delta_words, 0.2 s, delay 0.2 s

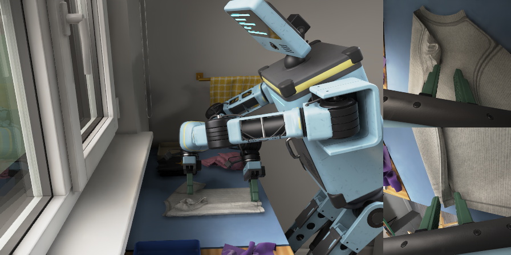R 207 624 1129, 2 79 -61, -2 61 79, 26. L -22 623 1194, 1 83 -56, -2 56 83, 26. Base. Camera 1416, -1 30 95, 100 3 0

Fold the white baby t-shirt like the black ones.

R up 16 away 17 tipaway 6 open 3 L up 17 away 16 tipaway 5 open 3
